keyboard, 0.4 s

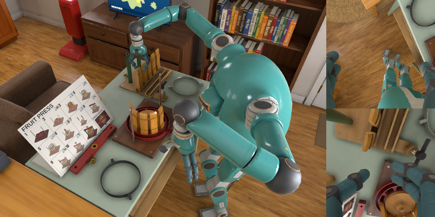R -126 921 1234, 4 100 -2, 99 -4 -14, 34, tips 0 -26 145, 12 25 147, -12 25 147. L 60 761 506, -1 100 1, -47 -1 88, 126, tips 0 75 145, 12 -74 147, -12 -74 147. Base. Camera 1129, 0 71 70, 100 0 0

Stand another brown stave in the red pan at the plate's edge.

R> a14 f15 w41 e18 l1
